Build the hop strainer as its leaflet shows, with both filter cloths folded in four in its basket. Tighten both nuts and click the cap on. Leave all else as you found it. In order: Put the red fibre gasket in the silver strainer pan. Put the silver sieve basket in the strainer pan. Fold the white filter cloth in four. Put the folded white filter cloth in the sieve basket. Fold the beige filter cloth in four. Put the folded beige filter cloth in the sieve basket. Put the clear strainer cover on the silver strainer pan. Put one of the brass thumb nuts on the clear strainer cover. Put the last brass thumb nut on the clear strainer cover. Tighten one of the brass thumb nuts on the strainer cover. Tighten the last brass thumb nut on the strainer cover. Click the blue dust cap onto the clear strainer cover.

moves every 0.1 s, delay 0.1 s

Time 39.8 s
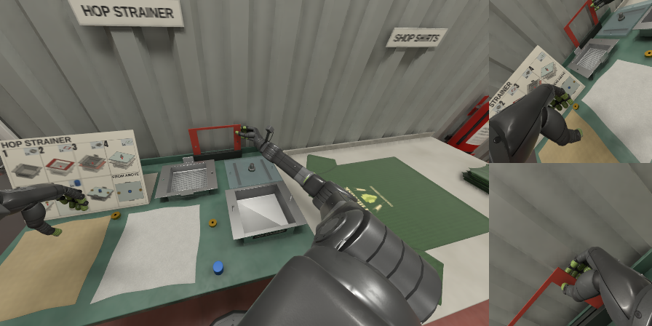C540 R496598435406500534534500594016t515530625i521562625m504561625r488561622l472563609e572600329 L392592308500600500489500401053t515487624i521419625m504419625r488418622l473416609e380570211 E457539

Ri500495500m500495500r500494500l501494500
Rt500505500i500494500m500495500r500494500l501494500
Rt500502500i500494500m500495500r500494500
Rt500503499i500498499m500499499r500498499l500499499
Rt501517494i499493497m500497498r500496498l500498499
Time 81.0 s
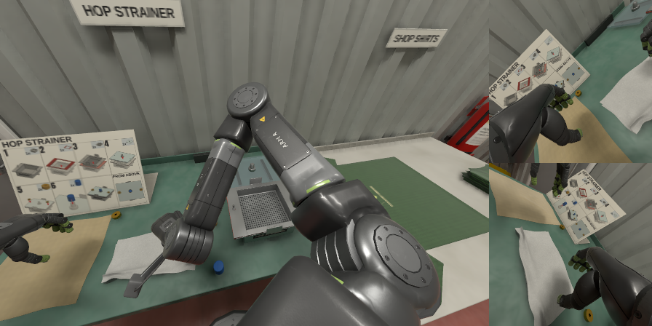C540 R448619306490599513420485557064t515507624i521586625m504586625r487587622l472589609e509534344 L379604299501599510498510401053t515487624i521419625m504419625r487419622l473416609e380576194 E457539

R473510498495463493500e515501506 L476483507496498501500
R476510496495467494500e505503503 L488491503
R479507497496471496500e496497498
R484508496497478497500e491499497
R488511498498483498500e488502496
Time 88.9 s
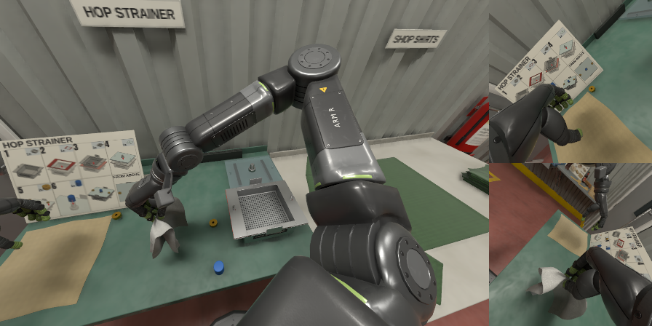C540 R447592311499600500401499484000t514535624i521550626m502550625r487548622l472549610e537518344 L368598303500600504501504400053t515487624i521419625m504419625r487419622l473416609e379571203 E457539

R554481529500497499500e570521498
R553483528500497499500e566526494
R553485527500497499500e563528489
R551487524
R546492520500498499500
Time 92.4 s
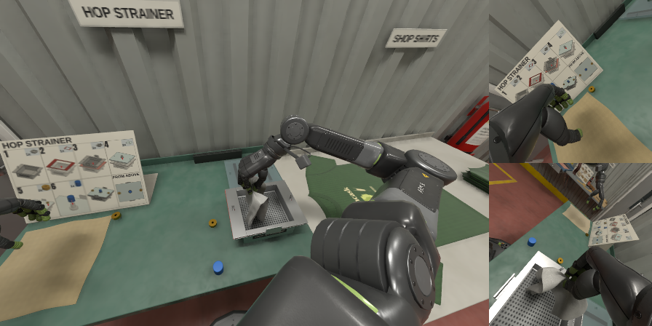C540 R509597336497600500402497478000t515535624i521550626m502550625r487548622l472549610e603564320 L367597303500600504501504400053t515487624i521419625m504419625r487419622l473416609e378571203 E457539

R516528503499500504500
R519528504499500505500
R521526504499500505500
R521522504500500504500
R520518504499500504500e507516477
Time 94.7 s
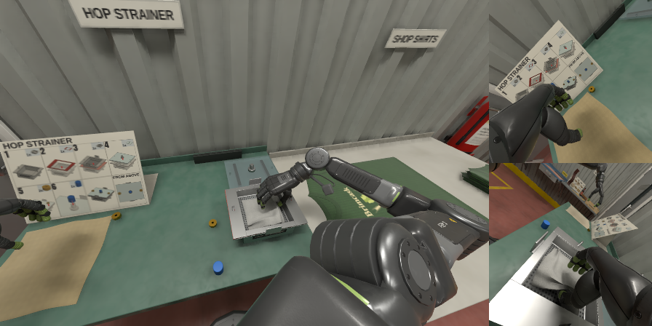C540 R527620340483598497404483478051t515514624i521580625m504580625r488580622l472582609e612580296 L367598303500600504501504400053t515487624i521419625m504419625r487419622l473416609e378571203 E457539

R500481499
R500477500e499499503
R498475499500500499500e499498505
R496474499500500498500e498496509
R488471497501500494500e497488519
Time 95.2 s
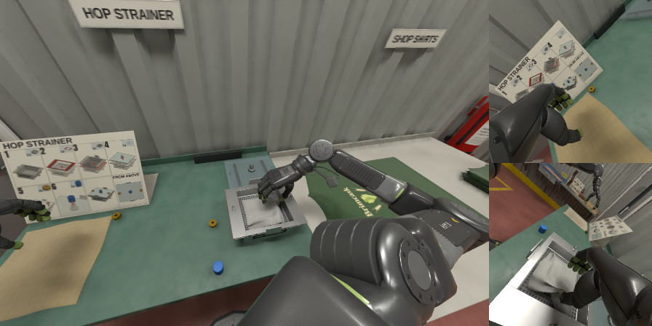C540 R528613340483598497404483478051t515514624i521580625m504580625r488580622l472582609e612579297 L367598303500600504501504400053t515487624i521419625m504419625r487419622l473416609e378571203 E457539

R482468496502500492500
R479471495502500491500
R482477495501500492500
R489488496
R495494498
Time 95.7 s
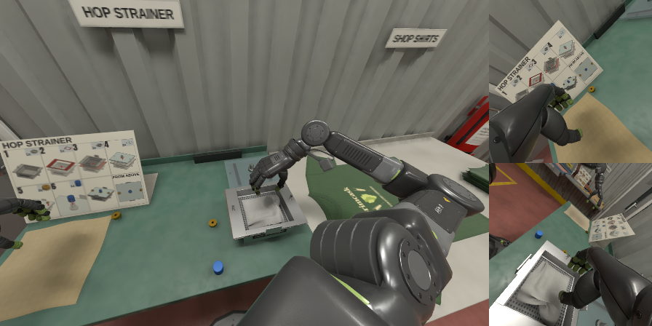C540 R521598338495600499403495478051t515514624i521580625m504580625r488580622l472582609e610570309 L367597303500600504501504400053t515487624i521419625m504419625r487419622l473416609e378571203 E457539

hold
hold
hold
B502503500
B507512500
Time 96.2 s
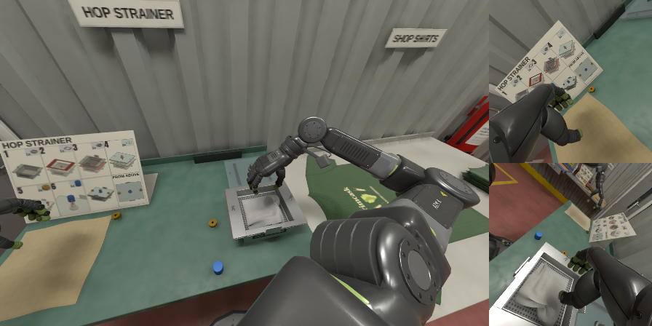C540 R520597338496600499403496478051t515514624i521580625m504580625r488580622l472582609e609569310 L367597303500600504501504400053t515487624i521419625m504419625r487419622l473416609e378571203 E457539

B514525499
B521538499
B526548499
B528553499
B529554498
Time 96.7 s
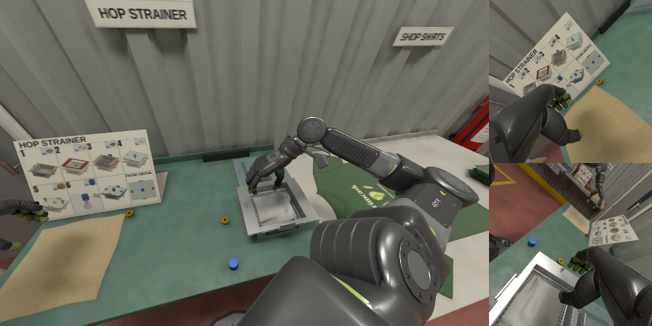C540 R519597338496600499403496478051t515514624i521580625m504580625r488580622l472582609e607569310 L366597302500600504501504400053t515487624i521419625m504419625r487419622l473416609e377571202 E457539

B527549498
R504500502500500500500 B523542499
B517531499
B510518499
hold
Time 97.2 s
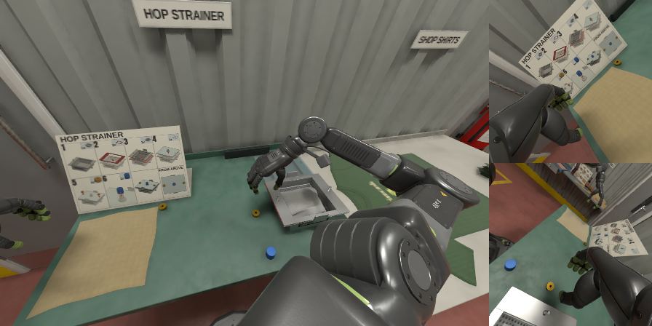C540 R521597338497600499403497478051t515514624i521580625m504580625r488580622l472582609e611569311 L368598303501600504501504400053t515487624i521419625m504419625r487419622l473416609e380571203 E457539

hold
hold
hold
hold
hold
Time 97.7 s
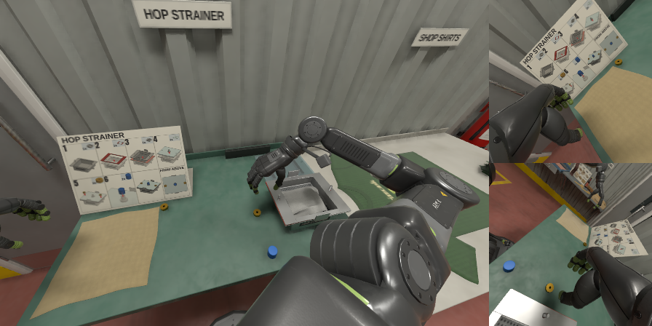C540 R520597338496600499403496478051t515514624i521580625m504580625r488580622l472582609e608569310 L367597303500600504501504400053t515487624i521419625m504419625r487419622l473416609e377571203 E457539

hold
hold
R501500499
hold
hold
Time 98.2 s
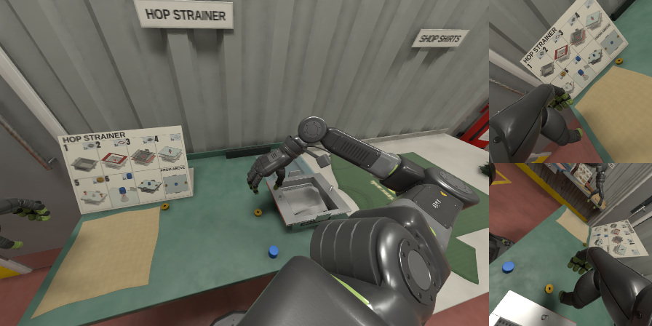C540 R520597338497600499403497478051t515514624i521580625m504580625r488580622l472582609e609569310 L367597303500600504501504400053t515487624i521419625m504419625r487419622l473416609e378571203 E457539

R487499497500504500500t500498500i500501500m500502500r500502500l500502500 L500505499
R474499494500510500500 L500511500
R456499490500516499500 L501516500499500500500
R444499487500521499500i500501500 L501516500
R437498486500523499500 L501518500
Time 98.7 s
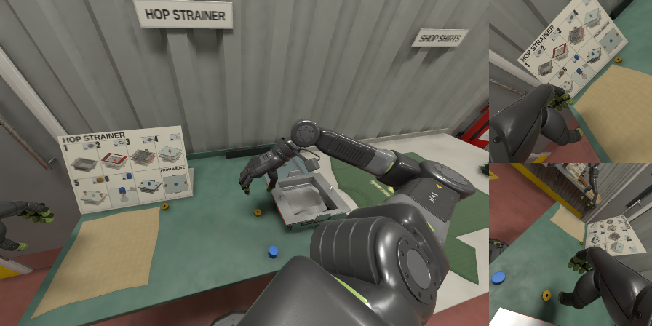C540 R511597337497600499401497490054t515512624i521581625m504581625r488581622l472584609e606565315 L368601303500600504501504400053t515487624i521419625m504419625r487419622l473416609e378572203 E457539

R435499485500524500500 L501523501499501500500
R435499485500524500500 L502526501
R436499485500524500500 L502525501
R434498485501525500500 L502524500499500500500
R431499484501526501500 L502521499
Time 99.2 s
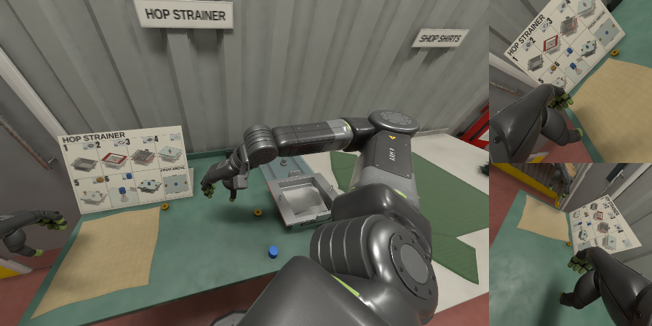C540 R481597330499600500404500529054t515512624i521581625m504582625r488581622l472584609e582544339 L369612303500600502500502400053t515487624i521419625m504419625r487419622l473416609e380577203 E457539

R428498483501527501500e389469522 L502519499
R427499483500527501500e388475507 L502518499
R428502483500527500500e391484494 L502517500500501500500
R430512483500526500500e398498485 L502513500
R436525484501522500500e409511479 L502511500
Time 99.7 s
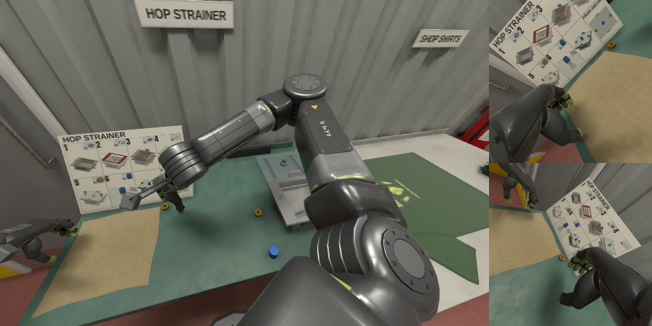C540 R447598323500600500426500567054t515512624i521581625m504582625r488581622l472584609e531530348 L370622304500600501500501400053t515487624i521419625m504419625r487419622l473416609e382581203 E457539

R446540487501517500500e424524477 L502510499
R458548491501513501500e441532479 L502510500
R469549494500509501500e458534483 L502509500e501502501
R480543496500506501500e470530486 L502511500499500500500
R488534498 L502510500
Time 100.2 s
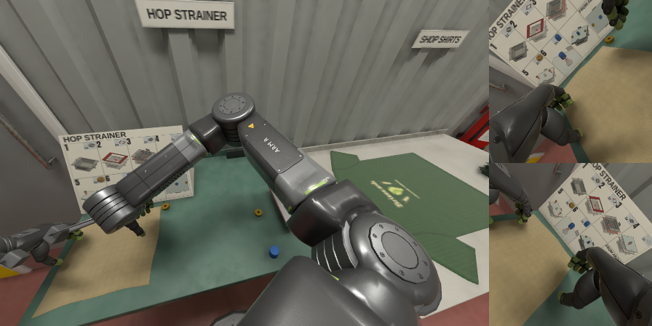C540 R422616317500600500447500585054t515512624i521581625m504582625r488581622l472584609e497541339 L371628304500600501499501400053t515487624i521419625m504419625r487419622l473416609e383583203 E457539

R495527499501502500500 L502510500
R498524500 L501509500
R500523500 L501509500
R501522501 L501508500
R501516501500500501500 L501506500
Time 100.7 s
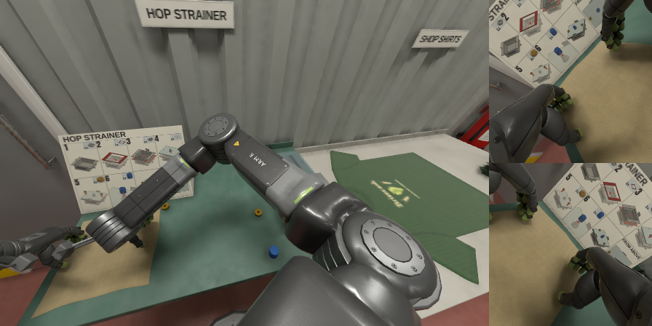C540 R418631316501600501450500587054t515512624i521581625m504582625r488581622l472584609e490551335 L371633304500600500499500400053t515487624i521419625m504419625r487419622l473416609e384585204 E457539

R502509500 L501503499
hold
hold
hold
hold
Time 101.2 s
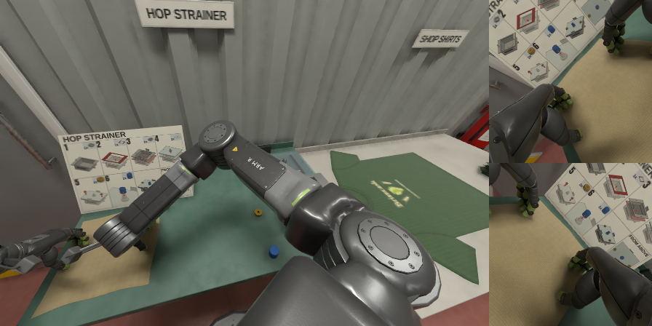C540 R418635316500600501450499587054t515512624i521581625m504582625r488581622l472584609e490554335 L371635303500600500499500400053t515487624i521419625m504419625r487419622l473416609e384586203 E457539

hold
R502499501
hold
hold
R502498500
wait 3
R501501500 L501500500
R501503500 L501501500
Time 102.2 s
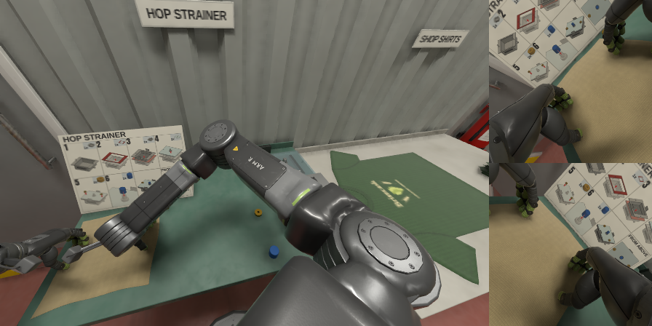C540 R418635316500600501450499587054t515512624i521581625m504582625r488581622l472584609e490554335 L371635303500600500499500400053t515487624i521419625m504419625r487419622l473416609e384586203 E457539

R502505500 L502503500
R502504500 L502503500
R502505500 L502503500
L501504500
Rt500501500
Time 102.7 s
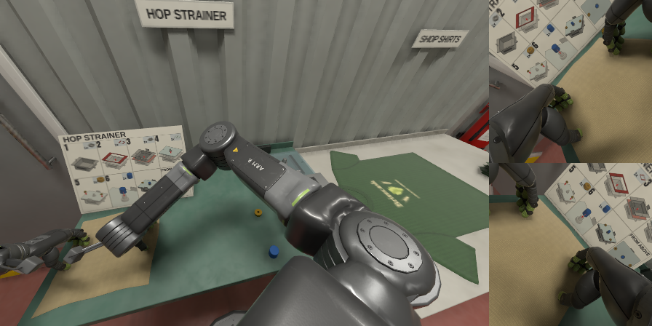C540 R418636317500600501450499587054t515512624i521581625m504582625r488581622l472584609e490555336 L370636304500600501500501400053t515488624i521419625m504419625r487419622l473416609e384586204 E457539

R502504500 Lt501500500
hold
Rt500501501m500499501
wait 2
Rt500505500i500495500m500495500r500495500l500494500 Lt500495500i500505500m500505500r500505500l500506500
R502504500
Ri500495500m500495500r500495500l500494500 L502503500i500505500r500505500
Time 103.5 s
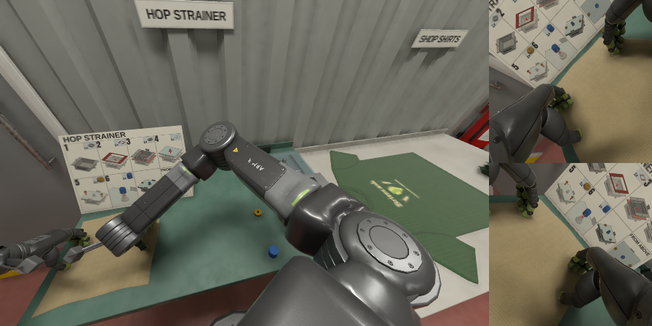C540 R418636317500600500450500587053t515512625i521581625m504581625r488581622l472583609e490555336 L370637304500600500499500400053t515488624i521420625m504419625r487419622l473417609e384586204 E457539

Ri500495500m500495500r500495500l500494500 Lt500495500i500505500m500505500r500505500l500505500
Rt500505500m500495500r500495500l500494500 L501503500t501495500r500505500l500506500
Ri500495500m500495500r500495500l500494500 Li500504500m500504500r500505500
R502503501t500505500i500495500m500495500r500495500l500495500 Lt501495500i500504500m500504500r500505500l500505500
Rt501506500m500495500r500495500l500495500 Lt501495500i500504500m500504500r500505500l500505500
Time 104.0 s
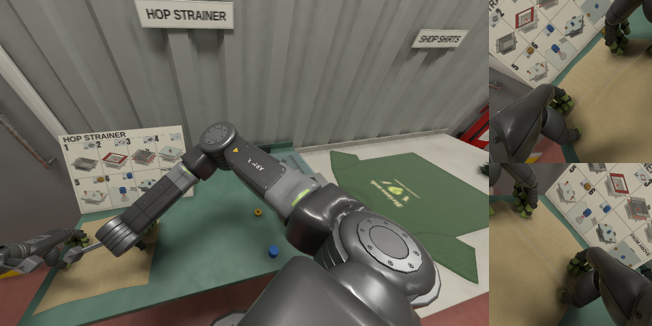C540 R418636317500600500450500587044t514514625i521573625m504573625r488572622l472572609e490555336 L370636304500600500499500400042t514484624i521426625m504427625r487428622l473427609e384586204 E457539

Rt501506500i500495500m500495500r500495500l500495500 Li500504500m500504500r500506500l500505500
R502504501t501506500i500495500m500495500r500495500l500495500 Lt500495500i500505500m500504500r500506500l500505500
Rt500507500i500495500m500495500r500495500l500495500 Lt500495500m500504500r500506500l500505500
Rt500507500i500495500m500495500r500495500l500495500 Lt500495500i500505500m500504500r500506500l500505500
Rt500507500i500494500m500495500r500494500l500495500 Lt501495500i499505500m500504500r500506500l500505500
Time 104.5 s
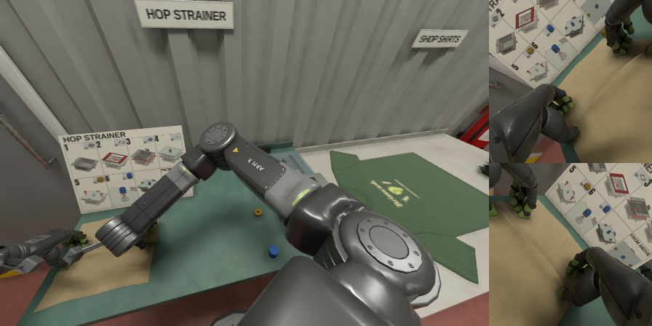C540 R418636317500600500450500587033t515518625i521567626m504566625r488565622l472565609e490555336 L370636304500600501499501400032t514479624i522430625m504433625r487436622l472434609e384586204 E457539

R502504501t501508500i500494500m500495500r500494500l500495500 Lt501495500i499505500m500504500r500506500l500505500
Rt501508500i500494500m500495500r500494500l501495500 Lt501495500i499506500m500504500r500506500l500505500
Rt501508500i499493500m500495500r500494500l501495500 L500504499t500495500i500506500m500504500r500506500l500505500
Rt500508499i499493499m500495500r500494500l500495500 Lt500495500i500507499m500505500r500506500l500505500
R503504500t500508499i499492499m500495500r500494500l500495500 Lt500494500i500507499m500505500r500506500l500505500
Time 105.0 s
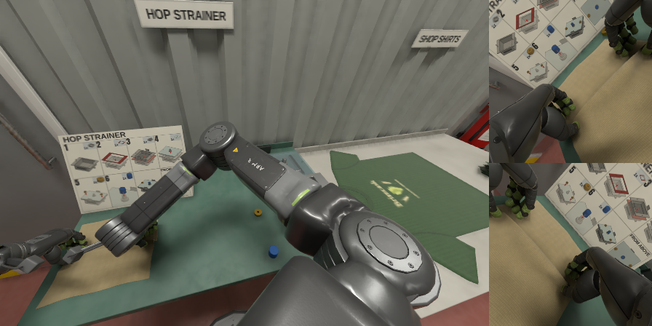C540 R417636317499600500450499587018t515527625i522561626m504558625r488556622l473557609e490555336 L370636304500600501499501400020t515473624i521435626m504439625r487446622l472442609e384587204 E457539

R503504500t500507500i500492499m500495500r500494500l500495500 Lt500494500i500507499m500505500r500506499l500505500
Rt500505500i500493500m500495500r500495499l500495500 Lt500494500m500505500l500505500
Rt500505500i500494500m500495500 Lt500494500i500504500m500505500l501505500
R502504501t500507500i500493499m500494500 L501503500t500494500i500504500m500505500
Rt500504500i500495499m500497500r500499500 Lt500494500i499504500m500505500
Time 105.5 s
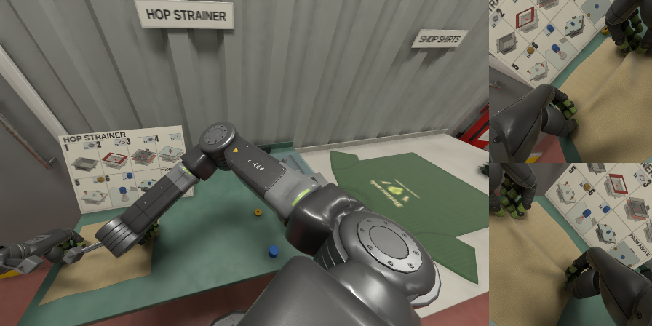C540 R418636317499600501450499587002t515535625i521553626m504551626r488548621l472549609e490555336 L370636304500600500499500400006t515466625i522443625m504446625r487453621l472450609e384586204 E457539

Rt501516494i499489496m500495497 Lt500493500i500505500m500505500
Rt503531487i497481492m501490495 Lt500492500i500505500m500505500
Rt505542478i496475488m501487493 Lt500497499i500506499
Lt500494498i500504499m500503499
Lt501479493i499509496m501507496
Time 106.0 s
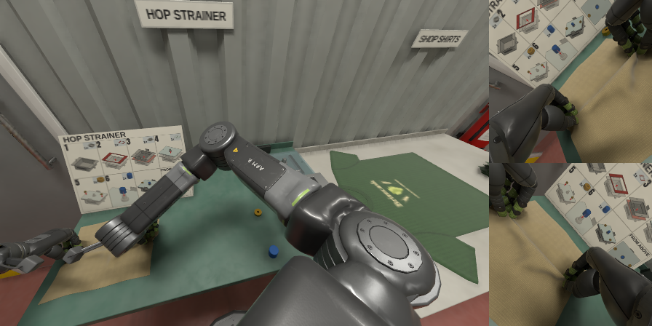C540 R418636317500600501450499587000t515535625i522549625m505551626r488547621l472549609e490555336 L370636304500600501499501400000t515463626i522448626m504450627r487453621l473452609e384586204 E457539

Lt503465485i498515493m501509494
Lt505455477i497521490m501512493
hold
R501502501 L501502500
R501492502 L500493501
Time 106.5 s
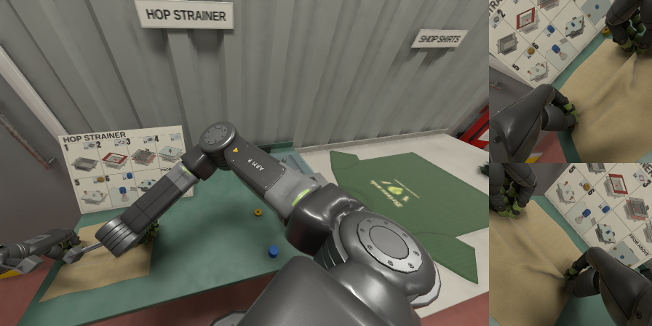C540 R418636317500600501450499587000t516536625i522550625m507550626r488547621l472549609e489555336 L370636304500600501499501400000t516461626i522449626m506450627r487453621l473452609e384586204 E457539

R500480505499500500500 L500480504
R498467510 L499467509
R498460514e510476506 L499458514
R497457519e510474505 L497457519
R495456524e511475505 L495456524
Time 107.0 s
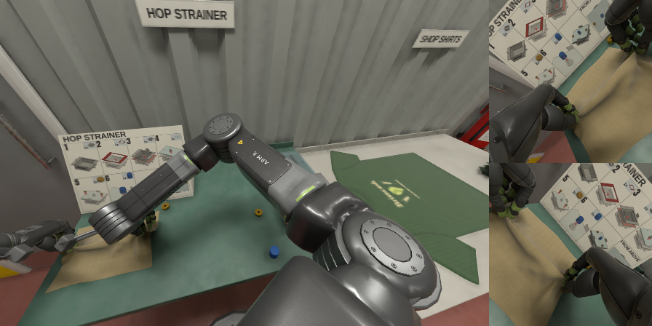C540 R418626319500600500450500587000t516536625i522549625m507551627r488547621l472549609e493549337 L370626307500600500499500400000t516461626i522449626m507450627r487453621l473452609e383582207 E457539

R494457527e511478504 L494457527
R494460526e512480504 L494459526
R496466522 L496465521
R498476515 L498475515
R499486508 L499486508
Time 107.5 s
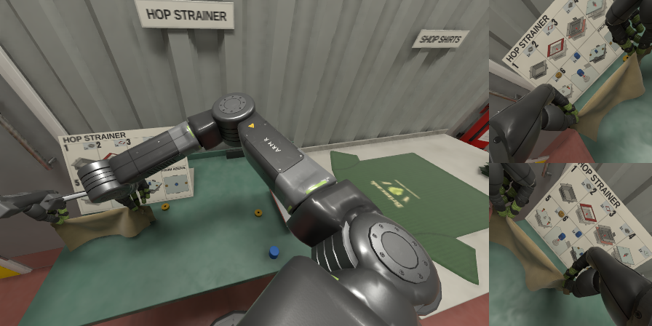C540 R414607331500600500450500587000t516536625i522549625m507551627r488547621l472549609e498539339 L367607318500600500499500400000t516461626i522449626m507450627r487453621l473452609e384572220 E457539

hold
L501499499
R501499499
hold
hold
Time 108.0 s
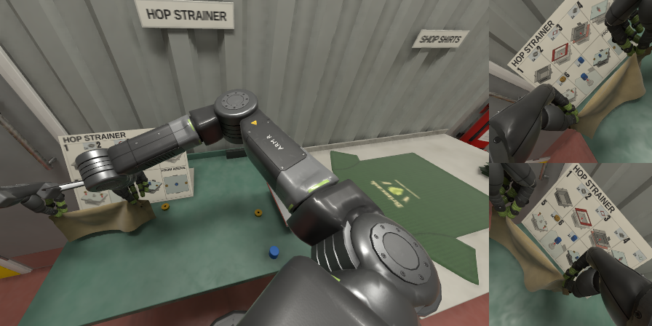C540 R414604333500600500450500587000t516536625i522549625m507551627r488547621l472549609e499537339 L366604320500600500499500400000t516461626i522449626m507450627r487453621l473452609e384570223 E457539

hold
hold
hold
hold
R503507491 L503507491
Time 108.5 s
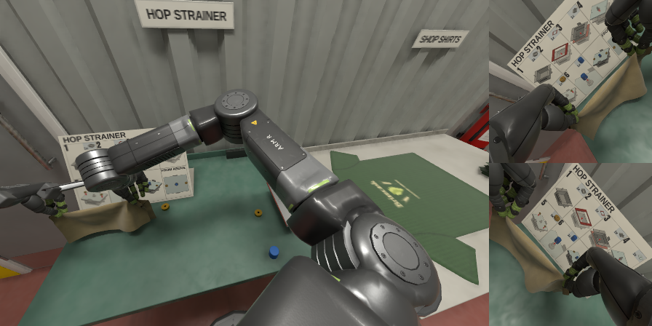C540 R414604333500600500450500587000t516536625i522549625m507551627r488547621l472549609e499537339 L366604320500600500499500400000t516461626i522449626m507450627r487453621l473452609e384570223 E457539

R506517481 L506516482501500500500
R509526471502500501500 L508525472502500500500
R510530467503500502500e488512495 L509529468503500500500
R510532465505500503500 L509532465505500500500
R510532465506500503500 L510532465506500500500
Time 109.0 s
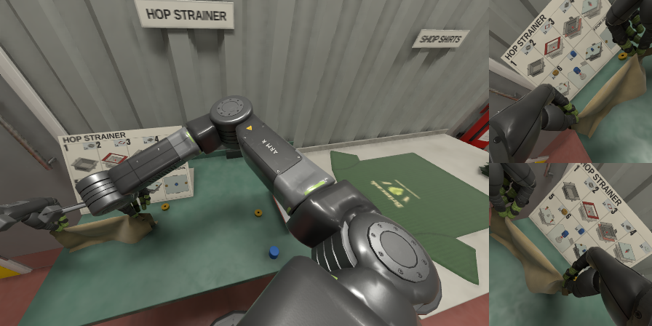C540 R416612324499600502450498587000t516536625i522549625m507551627r488547621l472549609e496541338 L369612312500600503499503400000t516461626i522449626m507450627r487453621l473452609e382577211 E457539

R511530465507500503500 L510530465508500500500
R511528466507500504500 L510527467508500500500e503513452
R510523471506500504500 L509523470507500499500
R509520474505500503500e481515484 L508520474506500499500
R508516477505500503500e482513483 L507516477506500500500
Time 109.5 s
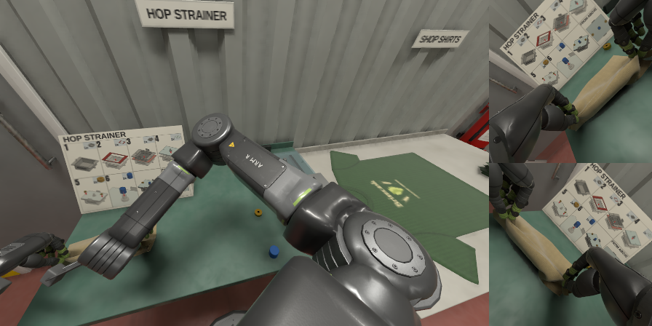C540 R421626308492599513451485586000t516536625i522549625m507551627r488547621l472549609e487550333 L373626296500599515500515401000t516461626i522449626m507450627r487453621l473452609e383585189 E457539

R507515477506500503500 L507515477507500500500
R507515478506500503500e486523485 L507514478506500500500i497522489
R506512481505500503500t505540479i497478489r500501500e491526489 L506512480505500500500t504458477i497521489l500499500
R505507488t503529486i498488494m497493494r499506501l499505501e496519494 L504506488503500500500t502470486i498513494m498506495r500494501l498494501
Rt500506496i499505499m497506498r499514501l499514501 Lt500494496i500496499m498492499r500489501l498484501
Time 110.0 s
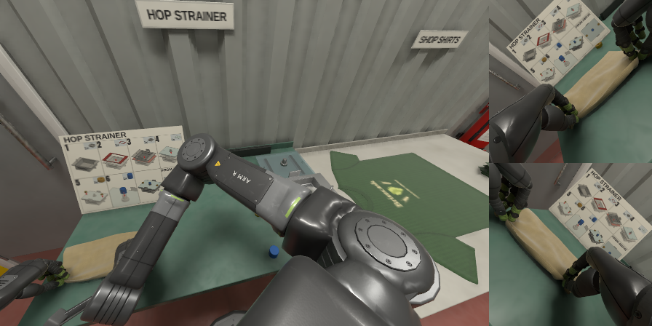C540 R423634298488597522452475584000t516536625i521550625m507551627r488547621l472549609e480559326 L375634286500597525500525403000t516461626i521448626m507450627r487453621l473451609e386586175 E457539

Rt500490499i500516500m498513499r499518501l500521501 L502499501t499513499i500485500m498483499r499480501l500479500
Rt500486500i500518501m499517500r500519501l501515500 Lt499517499i499483500m499483499r500486500
Rt500484501i501517500m500514499r501511499l501507499 Lt499519500i499485499m499486500r501492499l501492499
Rt500493501i500507500m500507500r501505499l501504499 Lt500508500i500494499m499495500r501494499l500496500
Lm500499500l500498500
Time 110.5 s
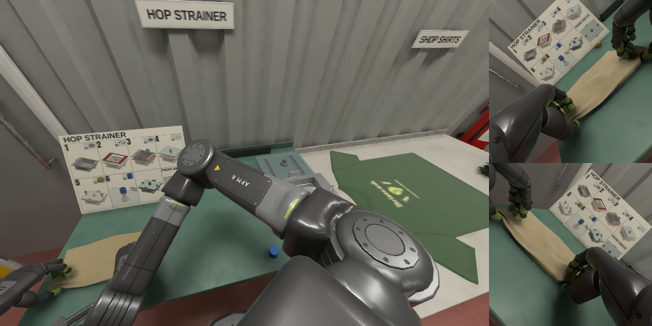C540 R423635297487597522452474584026t515527624i521568626m504568626r487569623l472568610e479561325 L376635285500597526500526403027t515474624i521431626m504432625r487435622l472430609e387586173 E457539

Rt500498500i500499500 Li500501500
Rm500499500 Lt500499500
R501499500t500496501i500502500m500501500r500502500l500503500 L501498500t500503500i500497500m500497500r500496500l500496500
R502496500t500492501i500505500m500504500r500505500l500506500 L501495500t500504500i500495500m500495500r500495500l500495500
R503491500t500491501 L500491499
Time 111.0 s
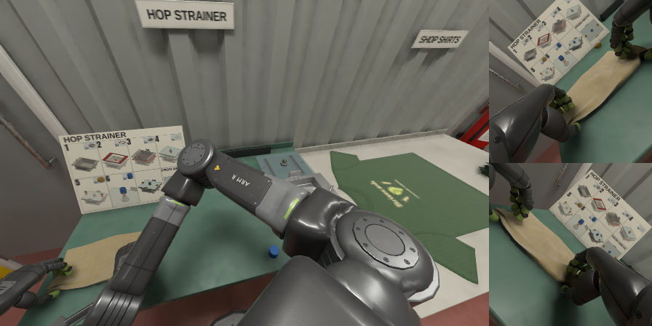C540 R423635297487597522452474584031t515524624i521570625m504570626r487571622l472573609e479561325 L376635285500597526500526403033t515477624i521429625m504429625r488428621l472426609e387586173 E457539

R505481501 L498480499
R507472502t500500499 L495471498
R508468503 L494468498t500501500
R507472502t500503500e505481506 L496472498
R505483501 L498482499
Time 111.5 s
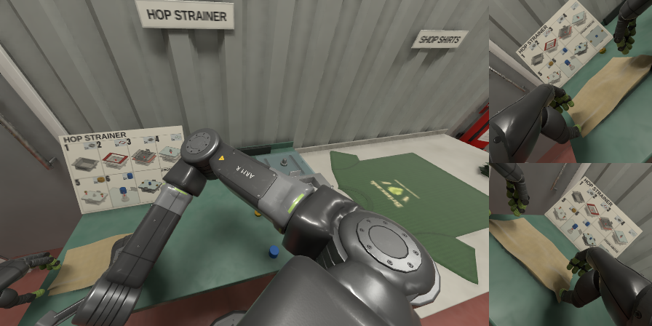C540 R426624298487597522452474584041t515518624i521574625m504574626r487575622l472577609e481556328 L373624284500597526500526403039t515480624i521425625m504426625r488425621l472423609e385583172 E457539

R503492500 L500492500
hold
R501499500
hold
R499499501500497500500t500495500i500505500m500505500r500505500l500505500 L499495496
R496497503500493499500t500490500i500510500m500511500r500511500l500510500 L495489488
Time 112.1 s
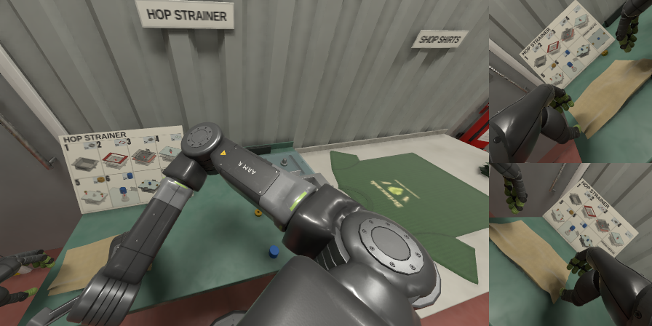C540 R426621298487597522452474584040t515519625i521574625m504574626r487575622l472577609e482552329 L373621284500597526500526403040t515481624i521425625m504426625r488425621l472423609e385581172 E457539

R491495507499487498500t500489500i500511500m500512500r500511500 L489482475499500500500t500503500i500497500m500497500r500497500l500497500
R486494509498482496500r500508500l501505500 L485476462497500500500
R481493513498475495500l500503500e521482517 L484475451495501500500
R475492515498469494500e524481518 L486476443492501500500
R473495513497464494500e524483516 L489480439490501500500e513465461
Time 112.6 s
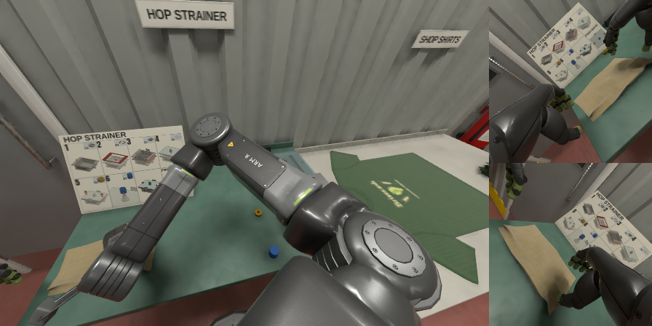C540 R422620300487597518436478573062t515509625i521586626m504586626r487586622l473587610e488547333 L368615273500597523500523403044t515483624i521423625m504423625r488423621l472421609e386573161 E457539

R471499508496462493500e517487511 L490479437489501500500
R472504502496461493500 L490481439490502500500
R473510497496461493500e502504502 L492485443490502500500
R474509495497463494500e495510498 L493487453491501500500
R477508495497467495500e491511495 L495490466493500500500
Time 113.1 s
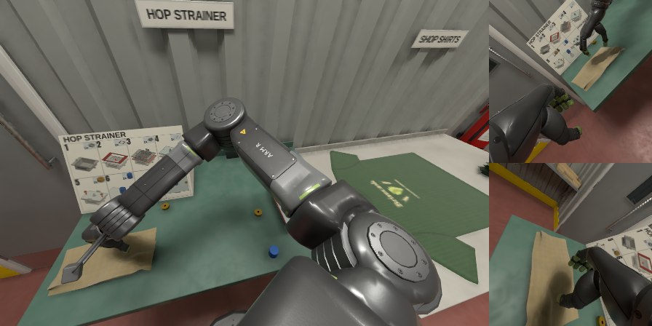C540 R407621303494600506402493517063t515508625i521586625m504587626r487587622l472589609e494542338 L361605240500600507497507400045t515483624i521423625m504423625r488423621l472420609e394557144 E457539

R480508496497473497500e487511492 L497495480
R484509497497480498500e489515493 L499496491498500500500
R490512499498486499500e489519494
R495518499499491499500
R499521500
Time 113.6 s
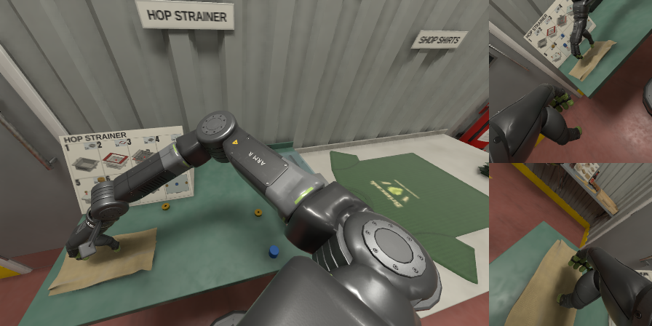C540 R398626301499600500403499475063t515508625i521586625m504587626r487587622l472589609e489549335 L360602230500600500497500400045t515483624i521423625m504423625r488423621l472420609e397552140 E457539

R500521499
R501516500
R501508499
hold
hold
